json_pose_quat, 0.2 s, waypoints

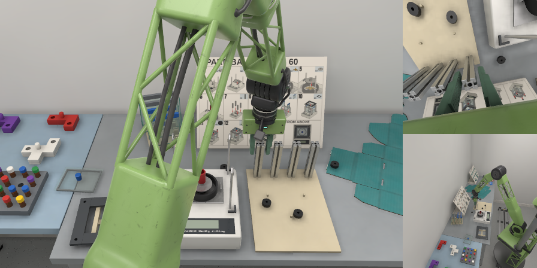R 729 81 104, 0 0 -100, -56 83 0, 34. Base. Camera 7 -235 814, 62 45 -64, 58 -82 -1
{"arm": {"position": [0.729, 0.081, 0.104], "rotation": [0.001, -0.296, 0.955, 0.001], "gripper": 0.034}, "base": [0.000, 0.000, 0.000]}

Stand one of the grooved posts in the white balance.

{"arm": {"position": [0.729, 0.081, 0.102]}}
